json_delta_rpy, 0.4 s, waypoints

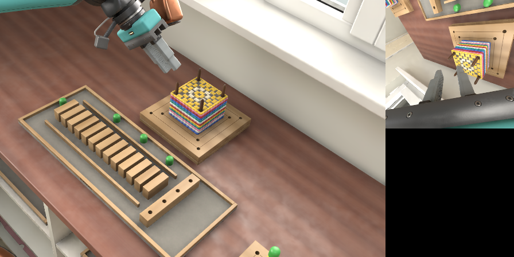R 637 -239 1001, 18 -69 -70, 17 72 -67, 27. Camera -34 -667 1593, 64 33 -70, 55 -83 11

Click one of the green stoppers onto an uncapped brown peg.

{"arm": {"position": {"x": -52.5, "y": 9.8, "z": -74.7}, "rotation": {"roll": 25.8, "pitch": -8.9, "yaw": 1.9}}}
